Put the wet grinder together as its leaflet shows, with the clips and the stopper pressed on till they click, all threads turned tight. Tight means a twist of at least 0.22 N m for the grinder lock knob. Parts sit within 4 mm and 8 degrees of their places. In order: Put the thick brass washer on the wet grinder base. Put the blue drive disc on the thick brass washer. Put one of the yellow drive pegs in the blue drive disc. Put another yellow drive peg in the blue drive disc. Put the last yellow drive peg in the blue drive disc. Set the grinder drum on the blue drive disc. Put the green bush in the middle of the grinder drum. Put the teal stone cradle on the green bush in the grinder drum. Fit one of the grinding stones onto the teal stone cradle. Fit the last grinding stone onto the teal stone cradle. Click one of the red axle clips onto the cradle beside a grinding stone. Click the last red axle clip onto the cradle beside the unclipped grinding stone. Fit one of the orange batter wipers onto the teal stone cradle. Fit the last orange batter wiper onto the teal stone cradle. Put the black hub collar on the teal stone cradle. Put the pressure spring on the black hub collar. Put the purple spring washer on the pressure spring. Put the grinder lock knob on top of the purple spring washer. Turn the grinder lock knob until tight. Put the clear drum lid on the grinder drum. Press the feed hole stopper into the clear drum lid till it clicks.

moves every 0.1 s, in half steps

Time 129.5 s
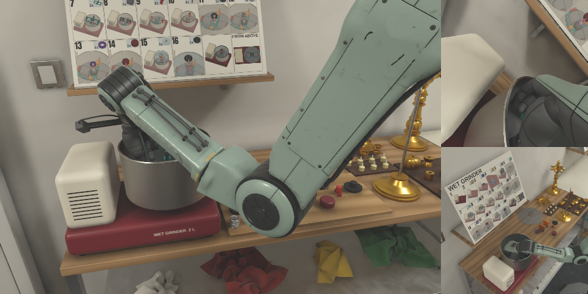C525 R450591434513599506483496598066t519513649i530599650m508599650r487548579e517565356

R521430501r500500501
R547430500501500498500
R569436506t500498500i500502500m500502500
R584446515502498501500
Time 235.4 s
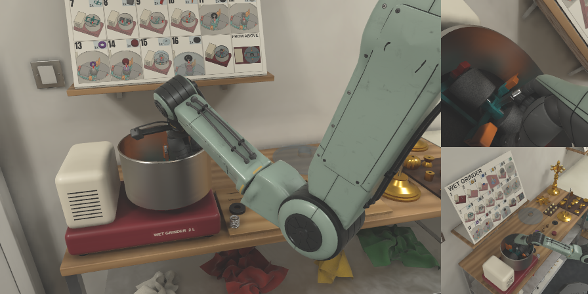C525 R475598439516598507480496598051t520521649i531591650m508591650r487549571e534572350

R507496500
R504498500t502533492r500501497
hold
hold
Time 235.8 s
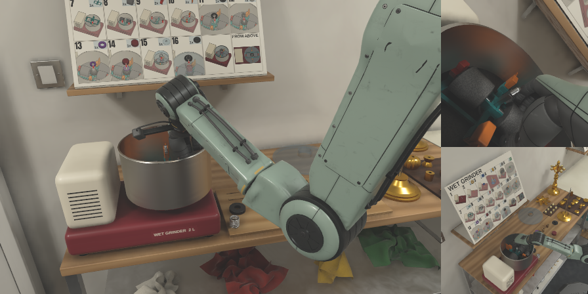C525 R476598439516598507480496598051t520521649i531591650m508591650r487550568e534572349

R500500500r500502499
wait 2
Rt501525495i499487498m500488497
Rt500508499i500496499m500496499
Rt500499500i500501500m500501500r500499500
hold
Ri500501500
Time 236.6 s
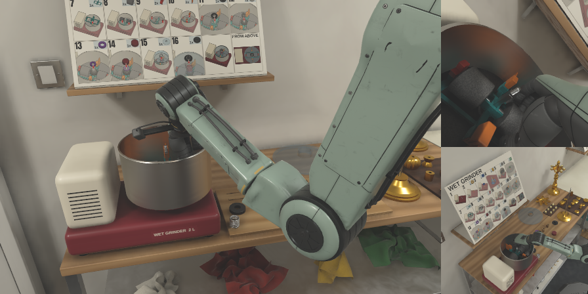C525 R476598439516598507480496598055t520518649i531593650m508593650r487551568e534572349

Rt500500499m500501500
Rt500498500i500503500m500503500
Rt500493500i500507500m500507500r500499504
Rt499494500r500499506
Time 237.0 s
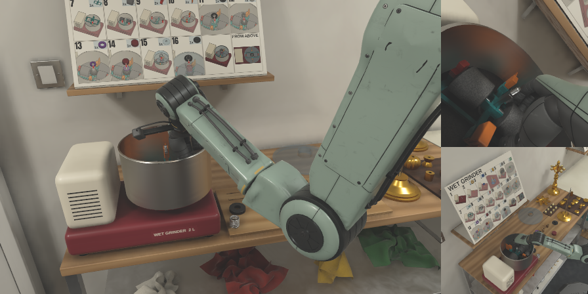C525 R476598439516598507480496598061t520516649i531596650m508596650r487551568e534572349

Rt499497500i500503500m500503500r500499506
R500496500r500499507
R500476500t500501500i500499500m500499500r500499506
R501454498
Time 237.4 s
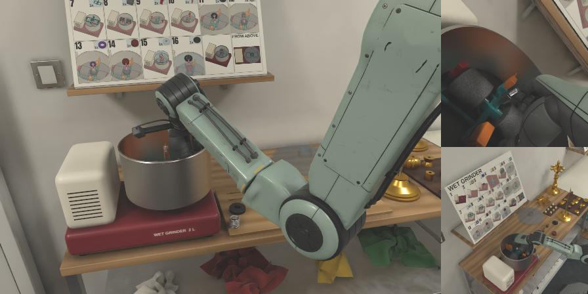C525 R476596439516598507480496598067t519513649i531599650m508599650r487549577e534571350

R504434498499500502500r500499502
R511422497497498505500
R522412494496496511500
R534410494495496516500
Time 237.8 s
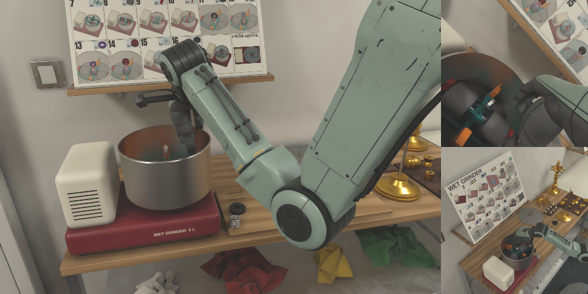C525 R478579438511599506478496598066t520513649i531599650m508599650r487548579e531570354

R548428501496498511500
R562454509
R572494520501502494500
R578530526504504486500
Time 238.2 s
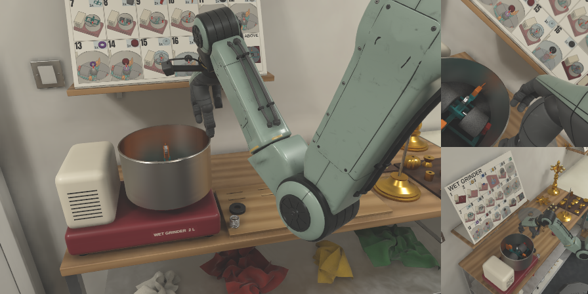C525 R491569440507600505478496597066t520513649i531599650m508599650r487548579e535570357

R562560521502504485500
R540574515503502488500
R516570508502502492500
R500554500
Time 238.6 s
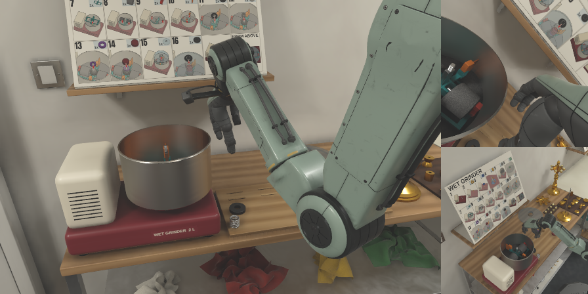C525 R501583444516599506480497598066t520513649i531599650m508599650r487548579e541573350

R494528499
R497510498
hold
hold
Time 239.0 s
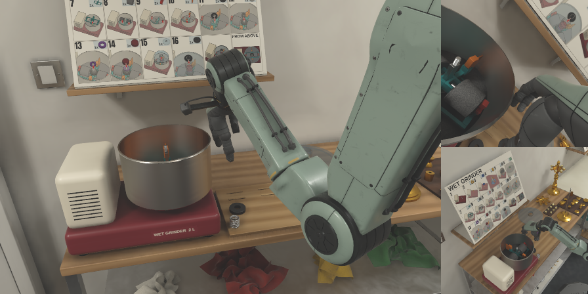C525 R500587444516598507480497598066t520513649i531599650m508599650r487548579e542573348

hold
Rt500498501i499504501m500494498
Rt500490501i495513501m498478487
Rt500481500i493520500m498462467
Rt500478498i493520497m500463454
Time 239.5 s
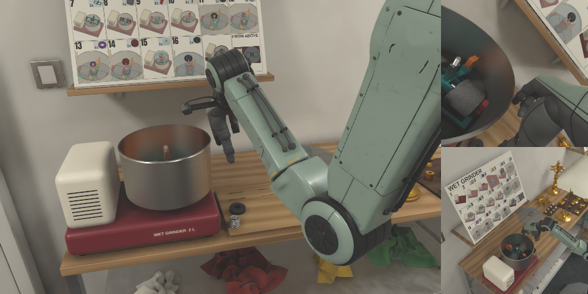C525 R500587444516598507480497598071t519503650i527613651m508574634r487548579e542573348

Rt500484498i497513498m499479459
Ri497507498m501492475
Ri496502499
Rm501500495
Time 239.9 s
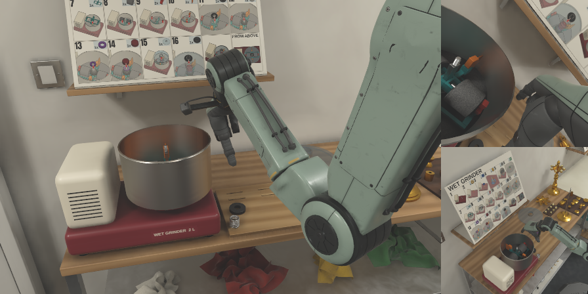C525 R500587444516598507480497598082t519487648i522626648m507552592r487548579e542573348

R502502501t500501501i497493502
R505520499500498504500t500505501i499490502
R511540497498494508500t500508501i500487501
R515550495497494510500t500511501i500489500
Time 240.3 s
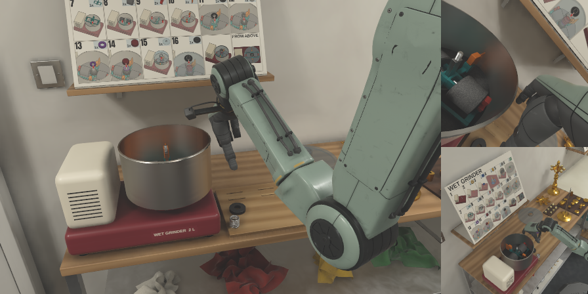C525 R501591443513599506478497597073t519491648i519614650m508553590r487548579e544574345

R516554496498494511500t500509501i500491500
R516556496498494511500t500507499i500491499
R514556497498494511500t500505499i500489493
R514556497498494511500t500508499i501489487
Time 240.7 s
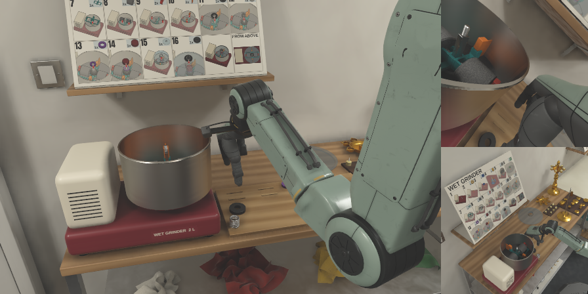C525 R504604443505600505474497596055t519503649i520600648m508553590r487548579e549575339

R516558496497494512500t500509499i502491484
R516556496497494512500t500509494i501497492
R516556496497494510500t501510487i501497493
R515554498497494510500t502511482
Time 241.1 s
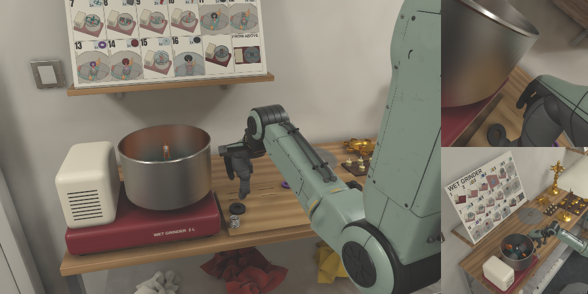C525 R507617442497600502469497595037t520515643i521591633m508553590r487548579e552575334

R514554497498494511500t501509493i501496496
R514550497499494509500t499507503i501492497m500500497r500501498
R514540497498496508500t500499499i500501500m500499500r500500501
R507522497t500500497i500500501r500500501
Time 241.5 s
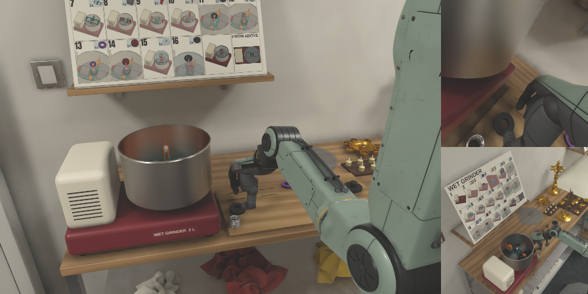C525 R510627441489599499465497594025t521524637i523585629m508553588r487549579e553575331

Rt501498493i499505501m500500501
R500500500i500502501
Rt501499496
R498502499t500500498
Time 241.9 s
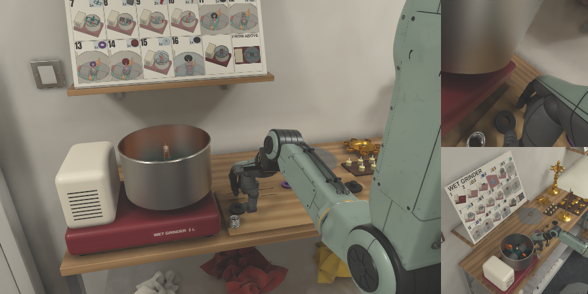C525 R510628441489599499465497594029t522523629i522590631m508552589r487548580e553575331

R490514497
R482526494
R485528494
R493526496
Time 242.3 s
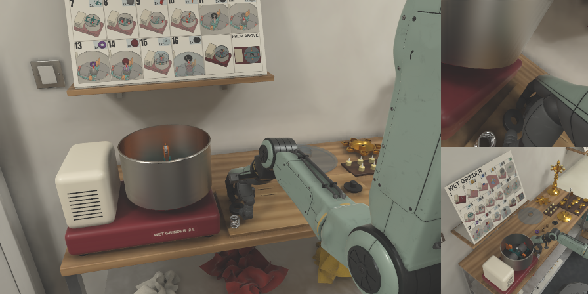C525 R507634440489599499465497594029t522523628i522590631m508552589r487548580e553575331

R498516499
hold
hold
Rt500501501i500499500
Rt500504501i500496500
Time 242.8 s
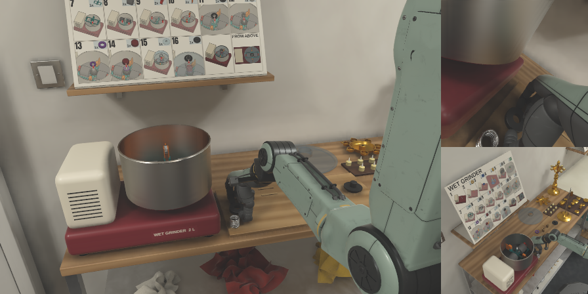C525 R507635440489599499465497594028t522524629i522589631m508552589r487548580e553575331

Ri500495500
Rt501505500i501495500
Rt500501499i500499499
Rt500503499i500497498m500500498r500500498
R500502500t500505499i500495498m500500496r500500496
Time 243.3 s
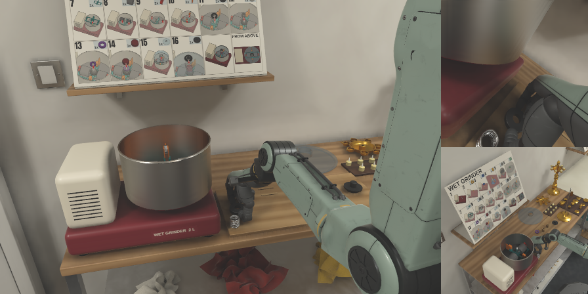C525 R507635440489599499465497594025t522525628i522586630m508553589r487548579e553575331

Rt501506499
Ri501494499m500500496r500500496
R500498500t501506499m500500496r500500497
R500492500m500500496r500500497
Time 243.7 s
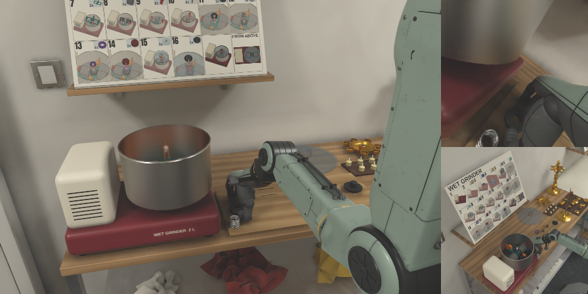C525 R507635439489599499465497594024t522526629i522586630m508553583r487548574e553575331

R500474500i501494498m500500496r500501497
R501452503
R502428504499502502500m500500496r500501497
R501410505498506503500
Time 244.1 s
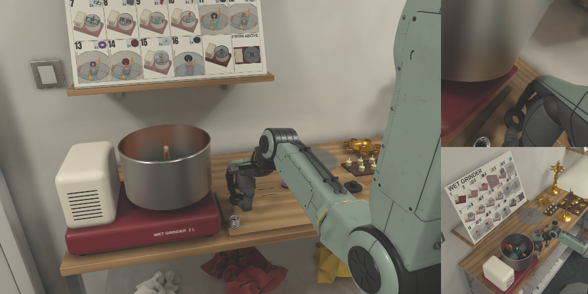C525 R508624440488599499466497594024t522526629i522586630m508553579r487549571e553575331

R502404508498508503500m500501497r500501497
R502402508500508504500
R501400510499508506500
R498400508497508505500t500506498r500501499
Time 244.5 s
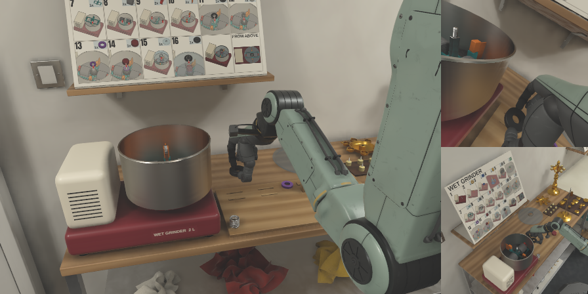C525 R508603442485599500472496596024t522526629i522586630m508554576r487550568e552575335

R489402507496512502500
R478406506497514501500
R459414506499518497500
R440426504500524496500
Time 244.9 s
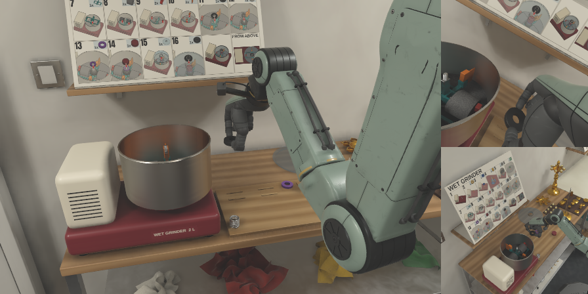C525 R503582443484599501483497599024t522526629i522586630m508554576r487551567e547574346

R424448499500528493500
R413470497499528490500
R406488493498526492500
R403502486499526495500
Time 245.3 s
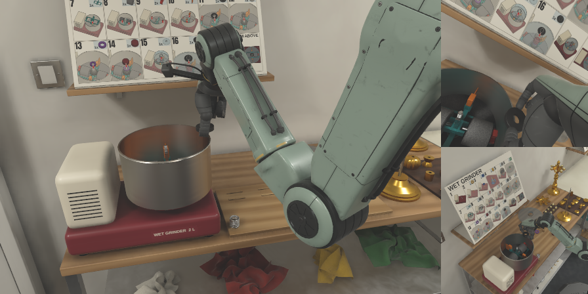C525 R485574442490599503505497600024t522526629i522586630m508554576r487551567e535570355

R407514480499524497500
R412522475502520501500
R432524478501514503500
R452522483501510503500
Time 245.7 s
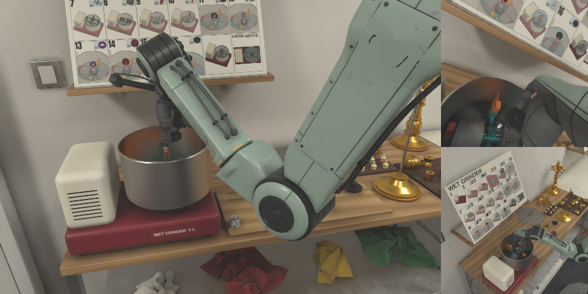C525 R466579437492600505521497598024t522526629i522586630m508554576r487551567e524568356

R476514490
hold
hold
hold
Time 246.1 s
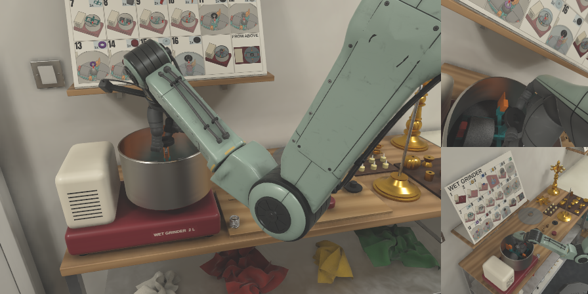C525 R463580436491599505523497597024t522526629i522586630m508554576r487551567e523567355

hold
R500514500
R502528501
R503536499
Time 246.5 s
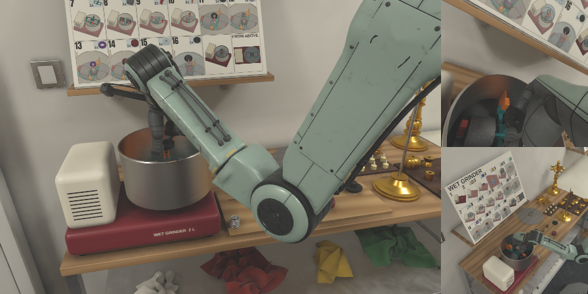C525 R463583436491599505523497597024t522526629i522586630m508554576r487551567e524568354

R501538498
R500542500
R500546500
R500540500502502501500
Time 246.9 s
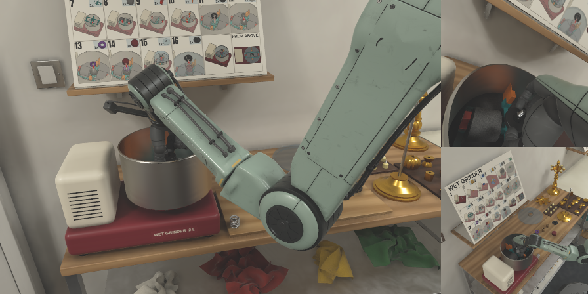C525 R463593436491599505523497597024t522527629i523586630m508554576r487551567e527569352

R500528500
R501514498
hold
hold
Rt500504499i501495499
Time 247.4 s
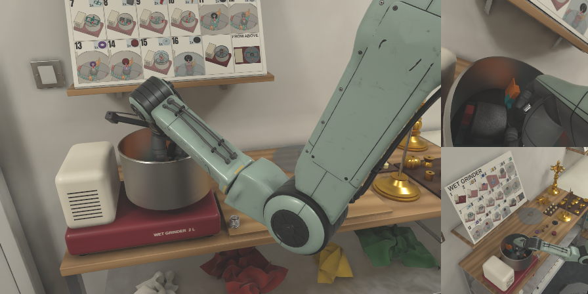C525 R463597436491599506523496597024t522527629i523586630m508554576r487551567e528570351

Rt500501500i500498500
Rt500499500i500501500
hold
Rt500499500
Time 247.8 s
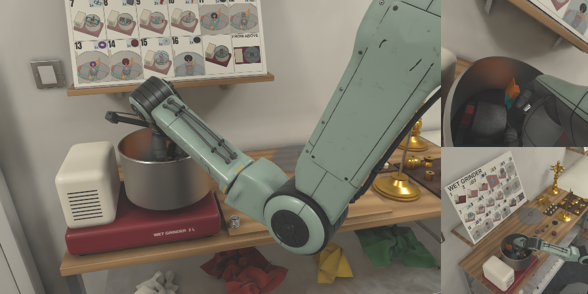C525 R463597436491599506523496597026t522525629i523588631m508554576r487551567e528570351

Rt500499500i500501500
Rt499496500i499503500
Rt499496502i499504502
Rm500499503r500499502
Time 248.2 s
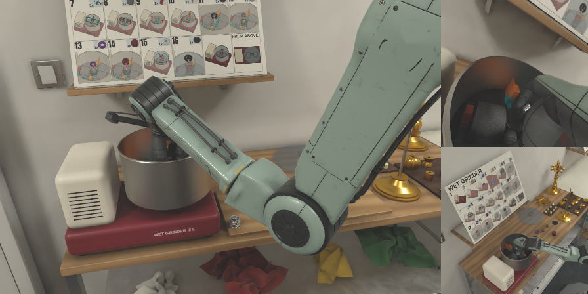C525 R463597436491599506523496597032t522522630i522591632m508554576r487551568e528570351

Ri500501501m500499507r500499506
R500496500m500498509r500497508
R502476501t500501500m500499508r500498508
R506450501499496502500m500500506r500499506
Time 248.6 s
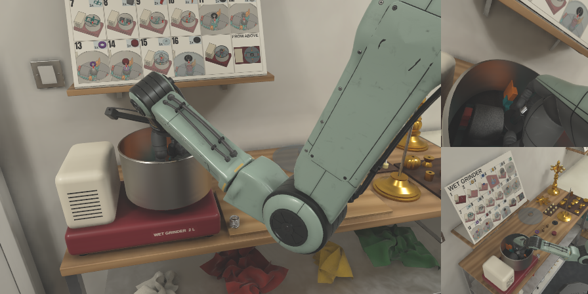C525 R463593436490599506523497597031t521522631i522591632m508551586r487548577e528570351

R522430499499488506500m500501504
R541420497501480510500t500501498i500498498r500500502
R561424492502474513500t501504498i501495498
R573436490501470510500i501495499m500500501
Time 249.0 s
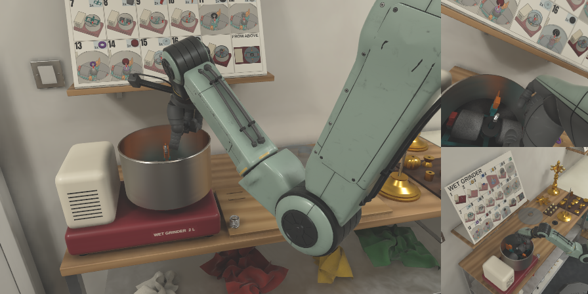C525 R473576435482598504507497600027t522524629i522588630m508552589r487548579e533571351

R587460487504470505500t500504500i500495500
R594486484507470500500t500502500i500495500
R593514481508472498500t500502500
R587536480507476497500t500500499i500499500
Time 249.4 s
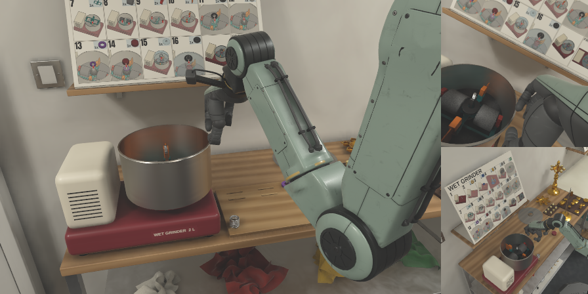C525 R493575431480598505484492598021t522527629i523583630m508552590r487548579e546574342

R571560482504478498500t500502499i500498499m500500498r500500499
R553580485501480498500t500501500i500499500m500501500r500500501
R537592485499482497500t500499500m500500501
R526596488499486497500t500502500i500498500m499500500r500500499
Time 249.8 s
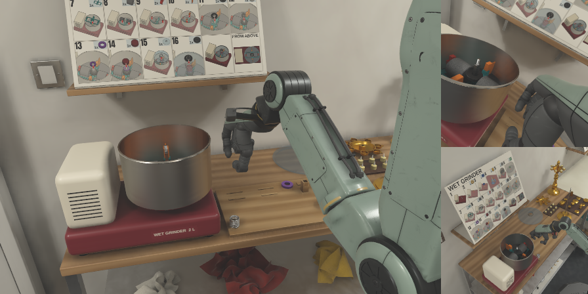C525 R504593428481598503469491595020t522528628i523582630m508553590r487548580e555575326

R516600489497488498500t500502500i500501500m500499500r500500499
R512600488496488500500
R508596491496490500500r500500501
R503590490497492498500m500501500
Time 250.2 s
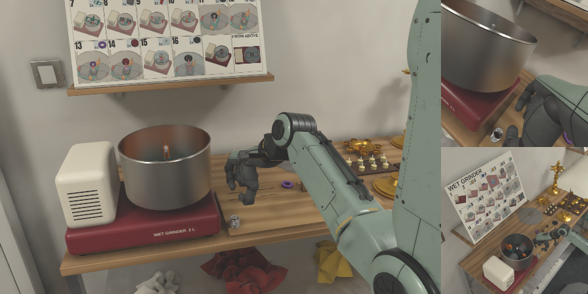C525 R507615425482598498461495592018t522530628i523583630m508552589r487548579e556574319

R501574494497494498500
R500552496497496498500
R499526497498498499500
hold
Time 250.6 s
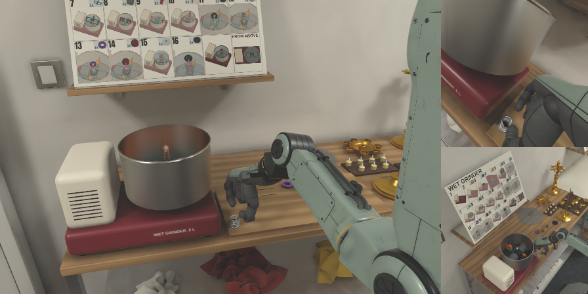C525 R507625424483598495458497591018t522530628i523583630m508553589r487548580e556574319

hold
hold
R493510496
R486522492
R488528493
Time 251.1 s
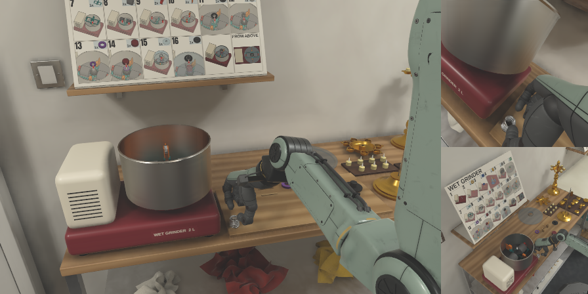C525 R505627423483598495458497591018t522530628i523583630m508553589r487548580e557574318

R493528496
R497524498
R500520500
R500512500
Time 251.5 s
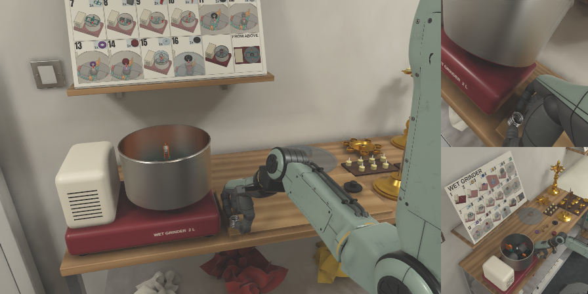C525 R504632423483598495458497591018t522530628i523583630m508553589r487548580e557574318

hold
hold
Rt500501500i500498500
Rt500505500i500495500
hold
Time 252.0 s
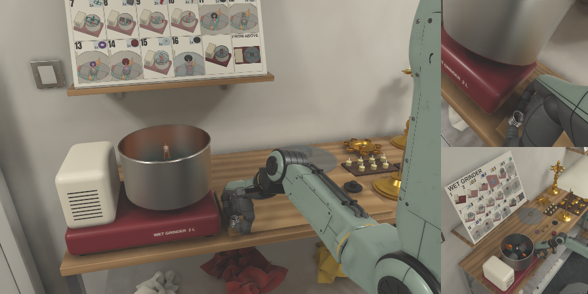C525 R504633423483598495458497591016t522532629i523581630m508553589r487548580e557574318

Ri501495500
Ri501495500
Rt500501500i501495500
Rt500498499i500499499r500500499
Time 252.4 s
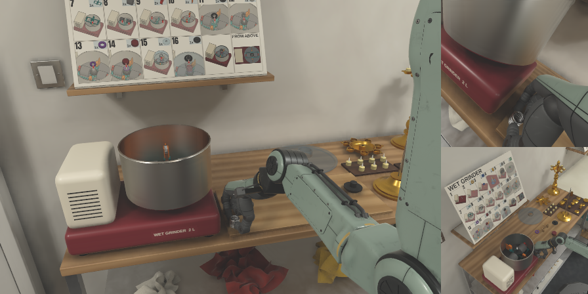C525 R504633423483598495458497591010t522535629i524576631m508553589r487548580e557574318

Rt501501498i500498498m500500497r500500497
R500496500t501502499m500500496r500500496
R500476500t500504499i500497499r500500496
R501452498500502500500m500500496r500500496
